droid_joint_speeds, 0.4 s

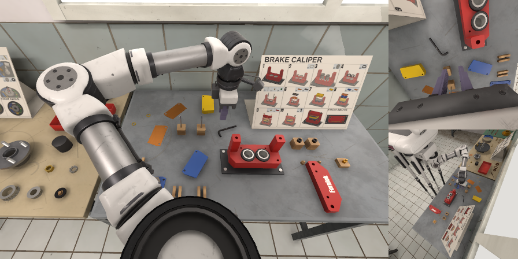R joints -43 103 83 116 75 90 20, 651 -123 172, 0 -1 -100, -100 7 0, 26. Torso joints 670. Base. Head -3 52. Camera 245 -4 605, 62 -3 -79, -5 -100 0

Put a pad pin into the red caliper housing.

[-0.19, -0.11, 0.13, -0.24, 0.15, -0.02, 0.45, 0.77, 0.000, 0.000, 0.000, 0.000, 0.00, 0.00]
